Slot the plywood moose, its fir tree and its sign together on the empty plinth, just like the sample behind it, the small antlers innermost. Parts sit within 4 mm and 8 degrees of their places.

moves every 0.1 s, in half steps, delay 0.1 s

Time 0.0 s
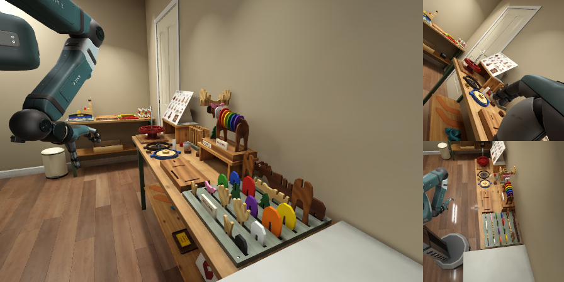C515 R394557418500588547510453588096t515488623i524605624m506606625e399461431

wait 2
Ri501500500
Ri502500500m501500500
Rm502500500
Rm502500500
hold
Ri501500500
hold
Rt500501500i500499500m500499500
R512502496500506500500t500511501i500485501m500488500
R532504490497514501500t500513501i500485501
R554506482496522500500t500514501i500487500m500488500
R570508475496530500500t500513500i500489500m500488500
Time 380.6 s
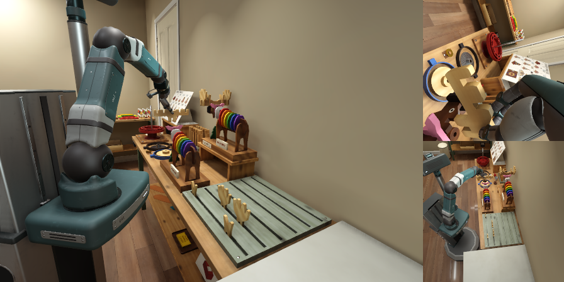C515 R445538536544587521456501590004t515537625i524555626m506557625e427474415

R501510502
hold
R499498498
hold
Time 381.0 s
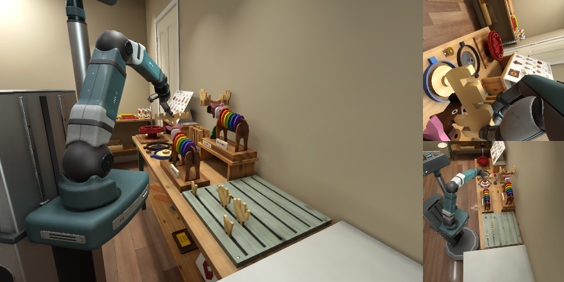C515 R445541537545587522456500590004t515537625i524555626m506557625e427475415

hold
R500502500
R499506498
R499510498
R500512500
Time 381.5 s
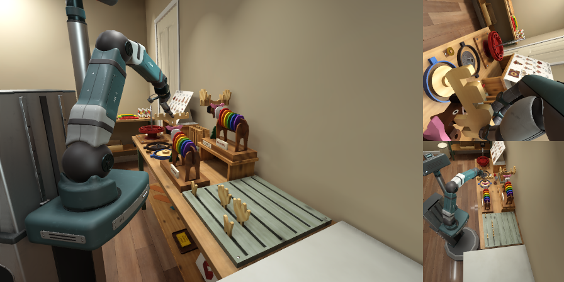C515 R445542537545587522456500590004t515537625i524555626m506557625e427475415

R500514500
R500516500
R499520498
R499524498t501513496
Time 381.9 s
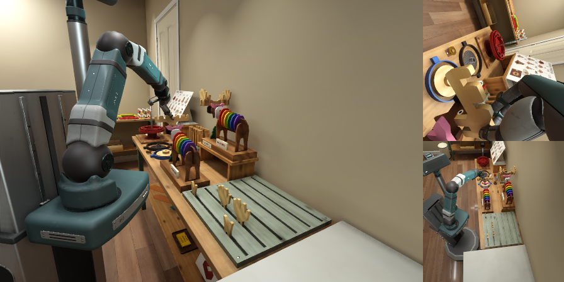C515 R445546537545587522456500590004t515537625i524555626m506556625e427475416

R500526500
R500524500
R500520500
R499514498
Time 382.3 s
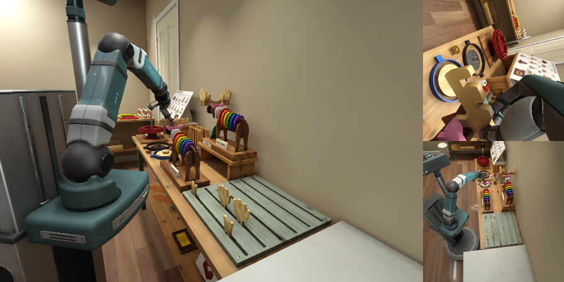C515 R445551537545587522456500590004t514537625i524555626m506557625e427476418

hold
hold
hold
Rt501506498i499497499m500497499
Rt501500500i500499500m500499500
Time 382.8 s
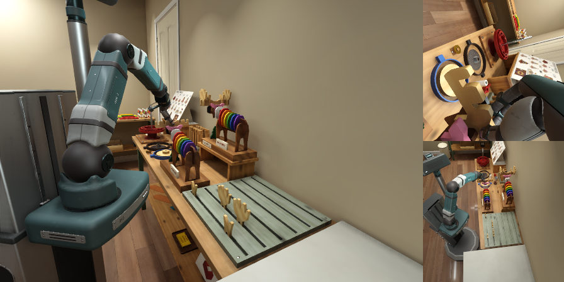C515 R445552537545587522456500590004t514537625i524555626m506557625e427476418

Rt500498500i500502500m500502500
Rt500496500i500504500m500504500
Rt500496500i500507500m500506500
Ri500505500m500504500
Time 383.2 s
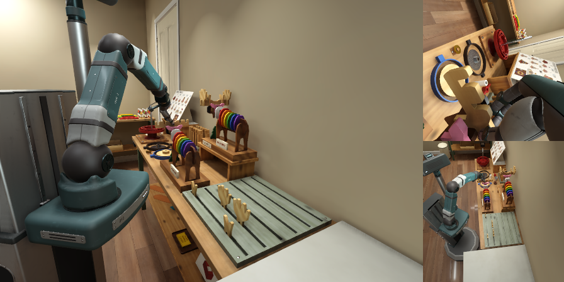C515 R445552537545587522456500590011t514533625i524559626m506560625e427476418

Rm500501500
Rt501500500
hold
Ri500499500
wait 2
R500486500t500496500i500504500m500505500
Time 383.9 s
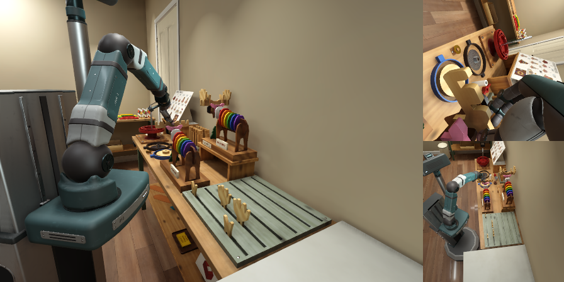C515 R445552537544587522456500590015t515531625i524562626m506562625e427476418

R500462500
R508448489500506504500
R521446470501516511500
R533460453499522516500
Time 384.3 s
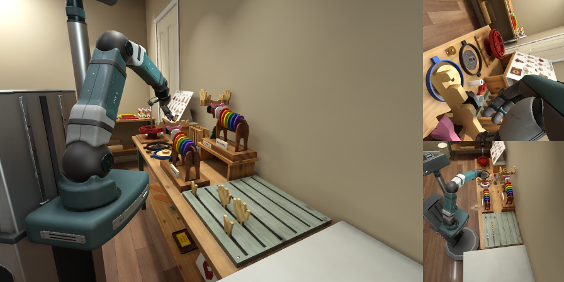C515 R447542534542588520461498592023t515528625i524566626m506566625e428474413

R542484443498528519500
R546506438496532520500
R546514438496532520500
R546518438498532519500
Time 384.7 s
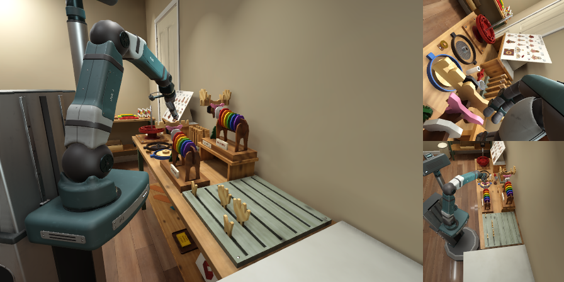C515 R456542521532594510483496598024t515527625i524566626m506567625e429470404

R548518438498532519500
R546518438500534518500
R546518438500534518500
R546518438500534518500
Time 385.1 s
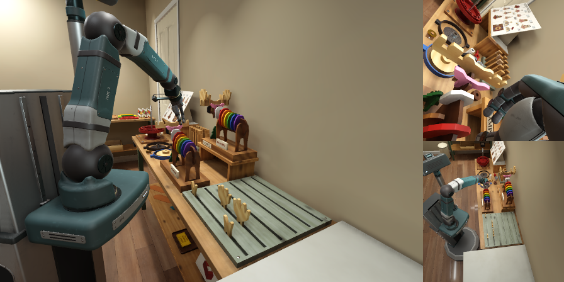C515 R465546507519598503508495600024t515527625i524566626m506567625e430467397

R544518439500534518500
R545518441499534516500
R545518441501532515500
R541516445501532515500
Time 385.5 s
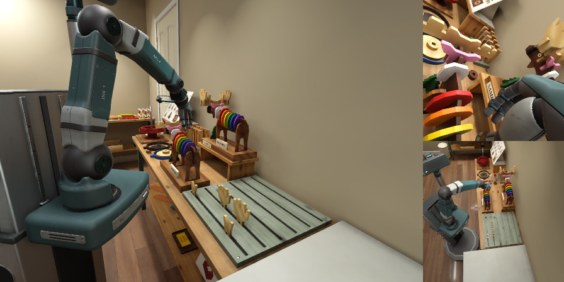C515 R474550494507600500534498594024t515527625i524566626m506567625e430466391

R535514452500528513500
R526510466500518509500
R514506482499508503500
R506500495500502500500
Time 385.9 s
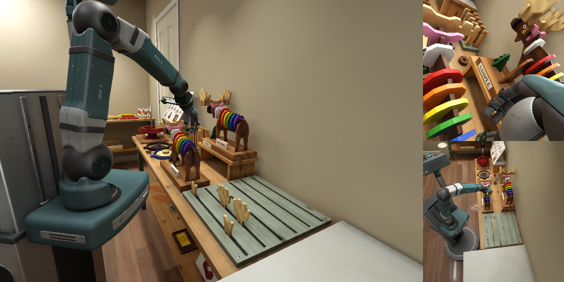C515 R478553487500600500547500588024t515527625i524566626m506567625e430465388

hold
hold
hold
hold
B496500493
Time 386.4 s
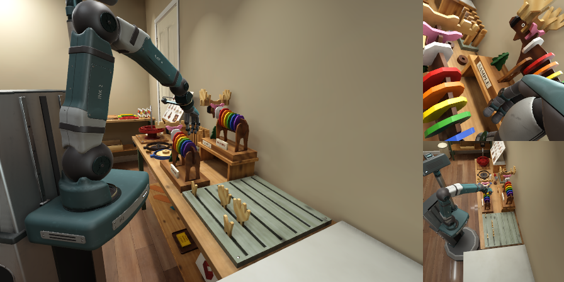C515 R479553487500600500548500588024t515527625i524566626m506567625e430465388

B489500480
B481501467
B474501456
R501500497 B468501447
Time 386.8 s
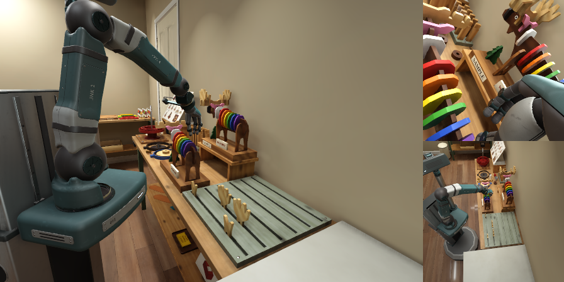C515 R482553481500600500556500583024t515527625i524566626m506567625e423465387

B463502438
B460502431
B458502429
B459503428
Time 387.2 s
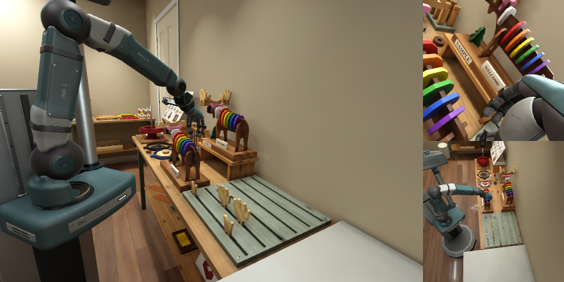C515 R485553467500600500572500570024t515527625i524566626m506567625e408465388

B461503429
B464502436
B468502446
B473501454
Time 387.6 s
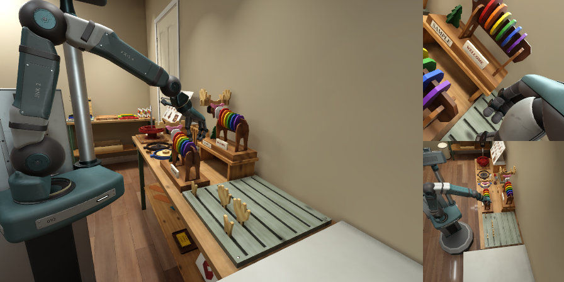C515 R485553454500600500584500554024t515527625i524566626m506567625e395465391

B480501466
R502500501 B488501478
hold
hold
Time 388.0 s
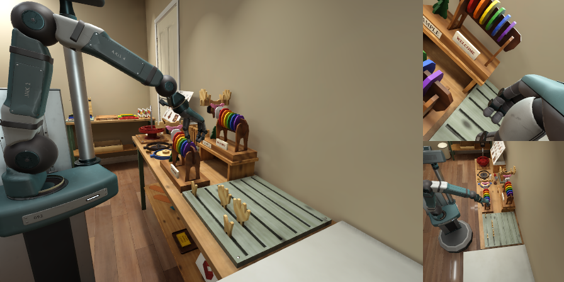C515 R485553450500600500588500548024t515527625i524566626m506567625e390465393

hold
hold
hold
R500522500 B500500500
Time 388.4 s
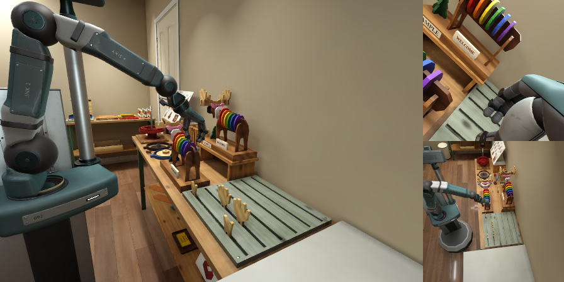C515 R485553450500600500588500548024t515527625i524566626m506567625e390465393

R501546498
R501564498
R501574498
R501584498
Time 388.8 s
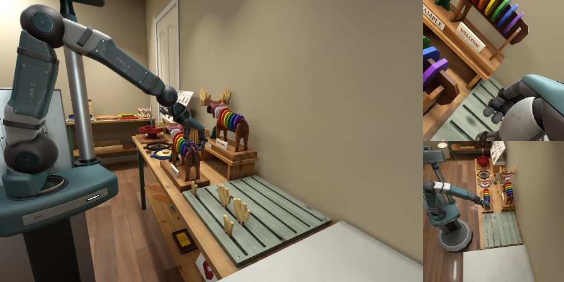C515 R485566449500600500588500548024t515527625i524566626m506567625e396467396

R501588498500502500500
R501584498
R499578497
R499566497
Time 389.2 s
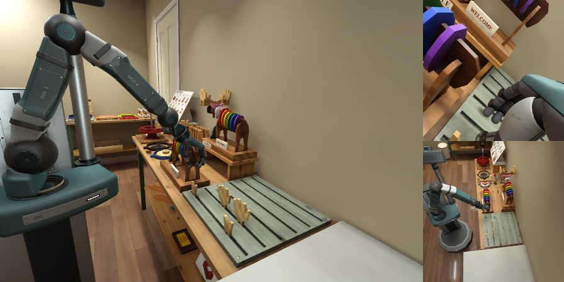C515 R485584449500600500588500548024t515527625i524566626m506567625e406471401

R501554498
R501530498
hold
hold
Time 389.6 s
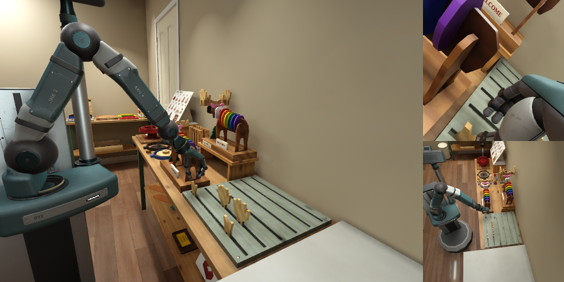C515 R485592449500600500588500548024t515527625i524566626m506567625e410473404

hold
R499518502
R497536501
R498548499
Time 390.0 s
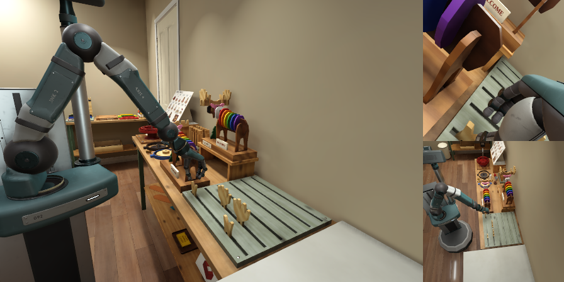C515 R485595449500600500588500548024t515527625i524566626m506567625e413475405

R500548500
R500542500
R500532500
R498518499
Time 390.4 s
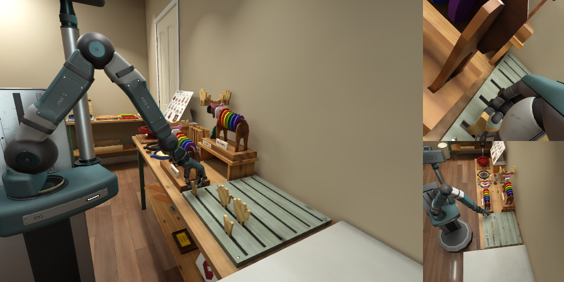C515 R485605449500600500588500548024t515527625i524566626m506567625e419479408

hold
hold
hold
Rt500508500i500493500m500495500
hold
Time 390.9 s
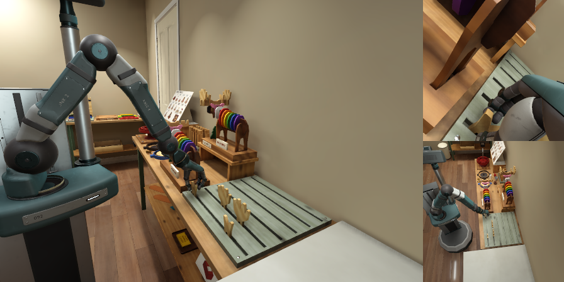C515 R485605449500600500588500548021t515529625i524564626m506566625e419479408

Rt500508499i500492499m500495500
Rt500507499i499492499m500495500
Rt500506500i500493500m500495500
Rt500499500i500499500m500495500
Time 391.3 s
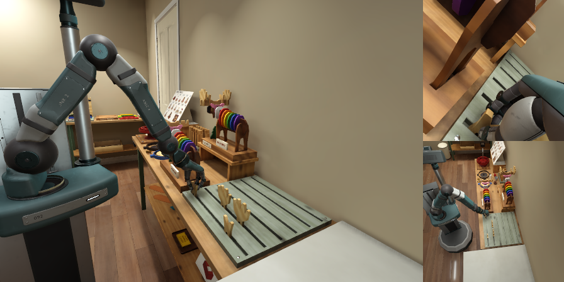C515 R485605449500600500588500548006t515536625i524556626m506559626e419479408

Rt500499499m500494500
R500500500t500506498i499495498m500499499
Rt501511498i499493499m500499499
Rt501515496i498492498m500498498
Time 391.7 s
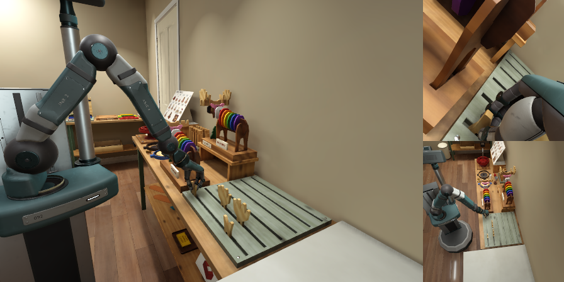C515 R485605449500600500588500548005t515536625i525555626m506557626e419479408

Rt501515495i498492497m500495497
Rt501514496i498491497
hold
hold
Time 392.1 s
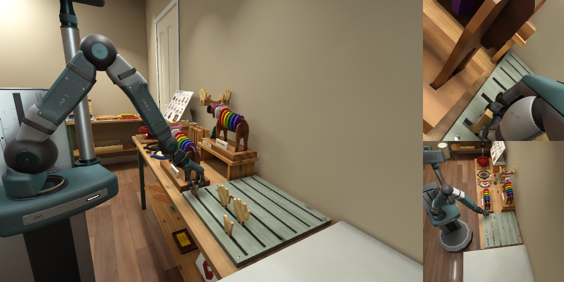C515 R485605449500600500588500548004t515537625i525555627m507557625e419479408

hold
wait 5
R500490500
R500474500
R501452503
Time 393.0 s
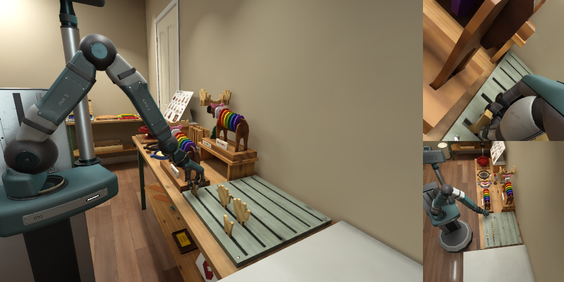C515 R485604449500600500588500548004t515537625i525555627m507557625e417478407

R505432508
R511418516500498500500
R515412526500496500500t503515495m499495498
R519412533500496500500
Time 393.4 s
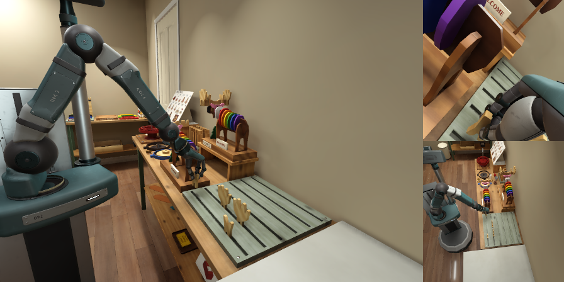C515 R487588451500600500587500549004t514537625i525554626m507557625e408472403

R522410537500494500500
R523412538500494500500
R523412538500496500500
R525412539500496500500
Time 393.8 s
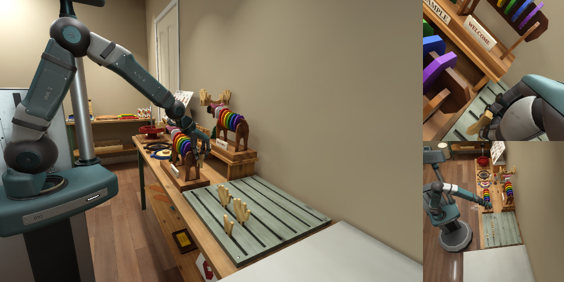C515 R492569459500600500586500552004t514537625i525555627m506558625e404470402

R524412541500496500500
R524414541500496500500
R524414541500496500500
R524414541500496500500
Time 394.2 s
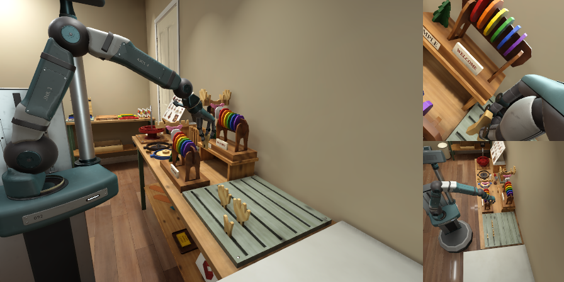C515 R497550468500600500584501555004t514537625i525555626m506558625e404471404

R522416540501496498500
R522420537501496498500
R519430531500496500500
R513454520
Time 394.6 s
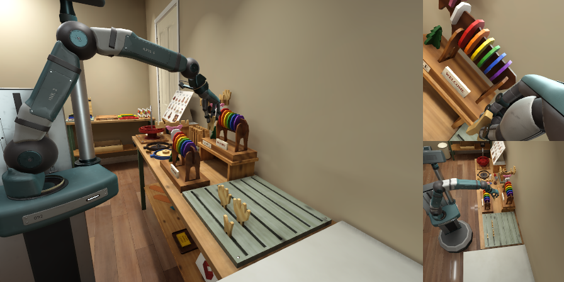C515 R502532476500600500582500557004t514537625i525555627m506558625e408473407

R505480510
hold
hold
hold
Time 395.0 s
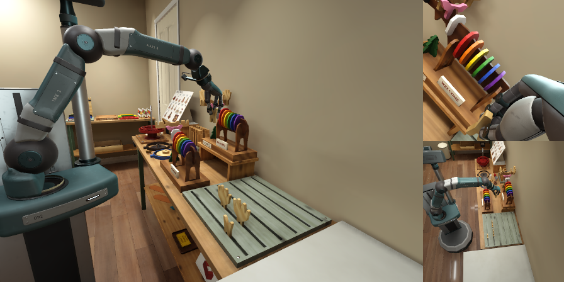C515 R503528478500600499582500558004t514537625i525555627m506558625e409474408

Rt504514496 B498500500
B492500498
B483500496
R497498501 B474500494
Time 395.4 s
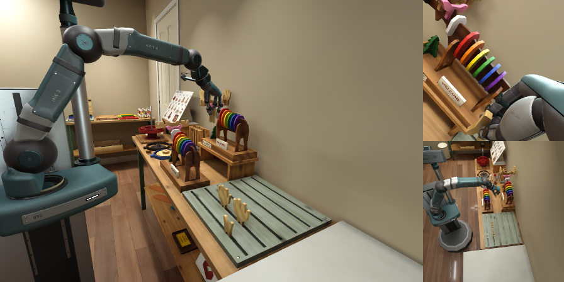C515 R501528479500600500582500557004t515537625i525555627m506557625e406474410

B465500493
B458500491
B451500489
B445501487
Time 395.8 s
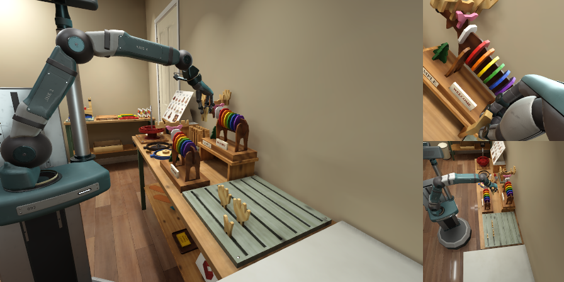C515 R490528487500600500584500555004t515537625i525555627m506557625e393474421

B440501485
B435501486
B432501486
B431501484
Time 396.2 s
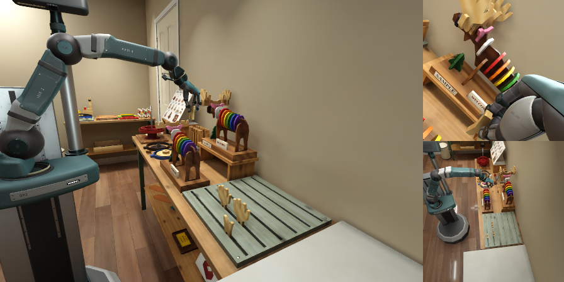C515 R473527500500600499586500551004t515537625i525555627m506557625e373474438

B431501484
B432501484
B434501485
B437501486
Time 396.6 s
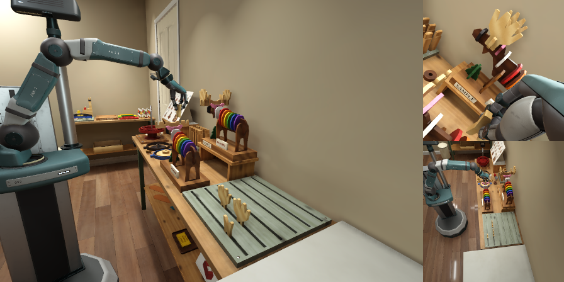C515 R455527515500600499589500547004t515537625i525555627m506557625e353474457

B441501487
B446501488
B452501489
B460500491
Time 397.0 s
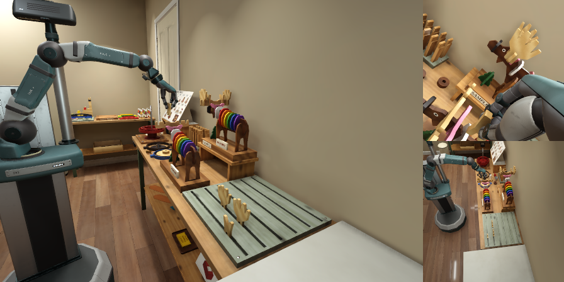C515 R442527527500600499590500543004t515537625i525555627m506557625e337474473

B468500494
B476500494
B484500495
hold
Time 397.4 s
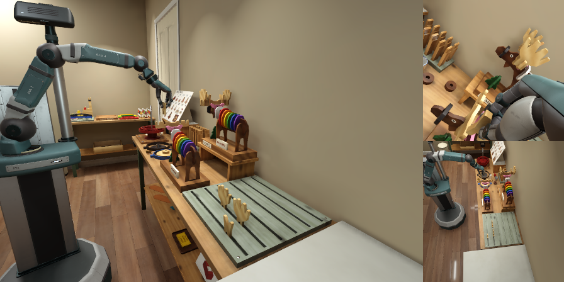C515 R436527533500600499591500542004t515537625i525555627m506557625e330474481

hold
Rt504515495i497491496
hold
hold
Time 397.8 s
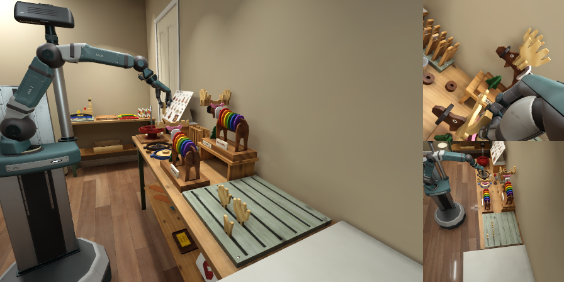C515 R436527533500600499591500541004t515537625i525555626m506557625e330474481

R501516498501500498500
R504532495
R503536497501502498500
R503532499
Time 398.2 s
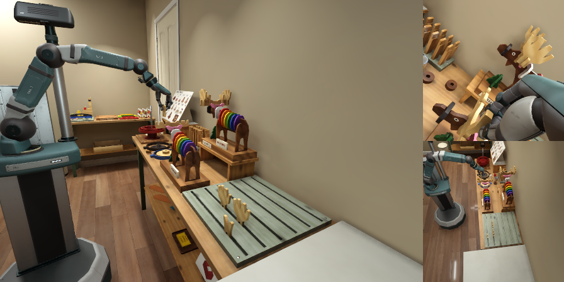C515 R436533532501600500591499541004t515537625i525555626m506557625e330474481

R501520498501500498500
hold
hold
hold
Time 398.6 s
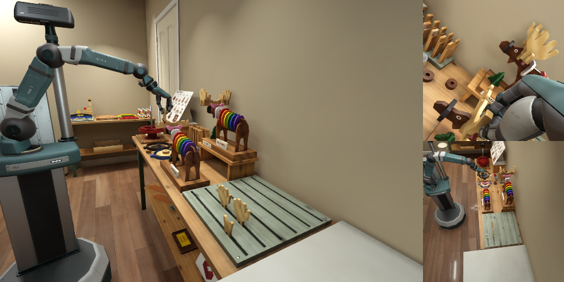C515 R437536532502600500591498541004t515537625i525555626m506557625e330474481

R497502501498498499500
R497506501496496500500
R497510501497496501500
R499514502
R500514500
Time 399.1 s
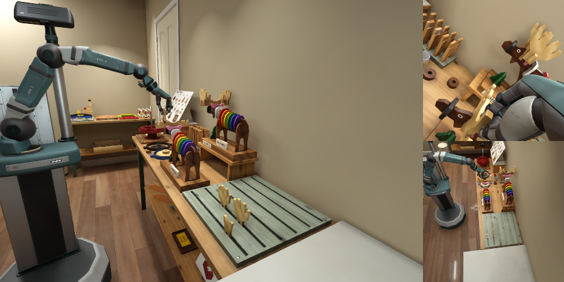C515 R436537532501600499590499543004t515537625i525555626m506557625e331474481

R500516500
R500520500
R500524500
R498524499
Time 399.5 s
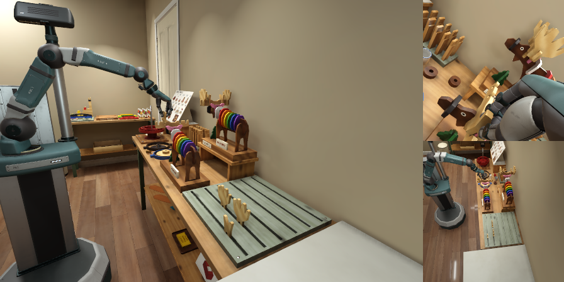C515 R436541533501600499590499543004t515537625i525555626m506557625e331474482

R500520500
R500512500
hold
hold
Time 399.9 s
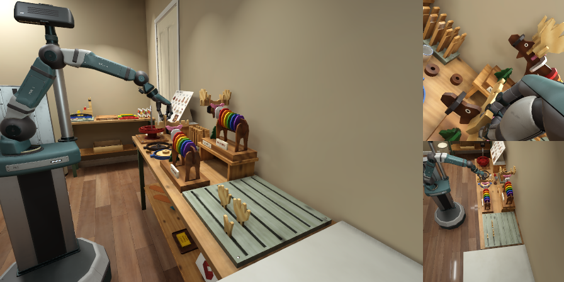C515 R436545533501600499590499543004t515537625i525555626m506557625e332475482

hold
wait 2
R497500501
Rt502511497i498493498m500497499
Rt501504499i499498499m500499500
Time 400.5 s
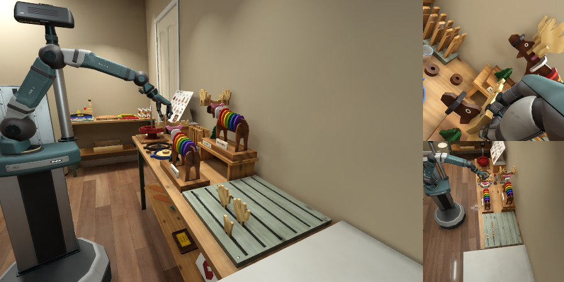C515 R436545533501600499590499543004t515537625i525555626m506557625e332475482

R500498500t500499500i500501500m500501500
Rt500497500i500503500m500503500
Rt500495500i500505500m500505500
Rt500494499i499507499m500507500
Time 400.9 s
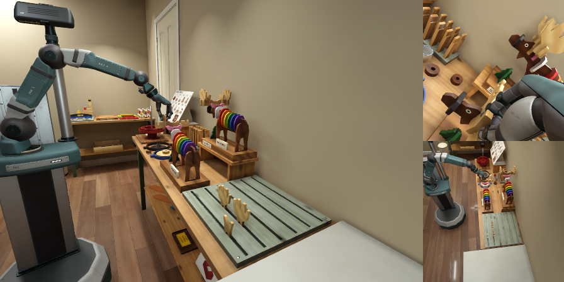C515 R436545533501600499590499543009t515535625i525558626m506560626e332475482

Rt500497499i499504499m500502500
Rm500499499
Rt500501500m500498500
Ri500499500
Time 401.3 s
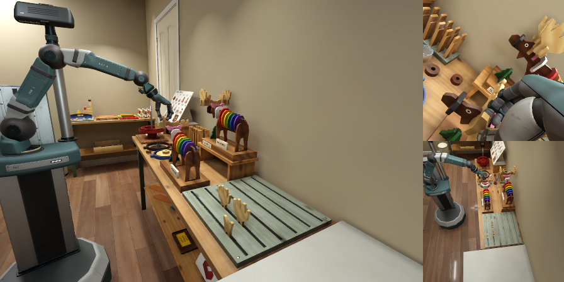C515 R436545533501600499590499543016t515531625i524562625m506562626e332475482

R500500500
hold
R500496500t500496500i500504500m500504500
R500478500
R500458500498498499500i500504500
R507450505495492496500
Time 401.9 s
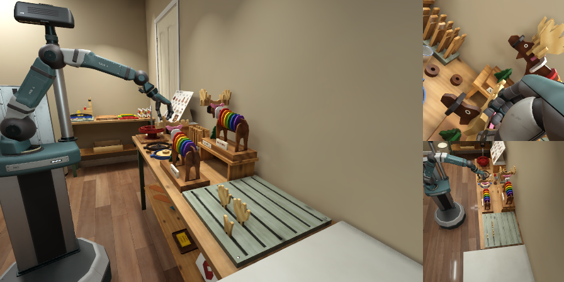C515 R436542533502600499590499543022t515528625i524565625m506566626e331474482

R516456513491486494500
R525478518488478493500
R531500521485474490500
R531510521484472487500
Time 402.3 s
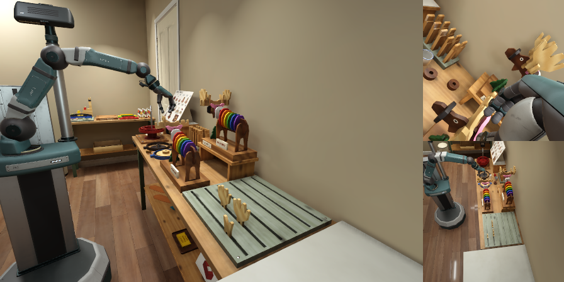C515 R441535536507599491584499555024t515528625i524566625m506566626e335477484

R531514521484474487500
R527514519487476490500
R521514517488480491500
R512508509493488495500
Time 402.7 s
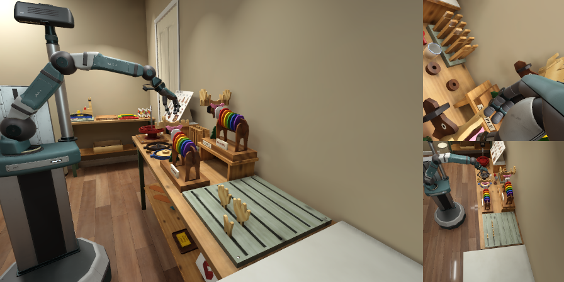C515 R447538539517597482572500570024t515528625i524566625m506566626e341481488

hold
R500500500
hold
hold
hold
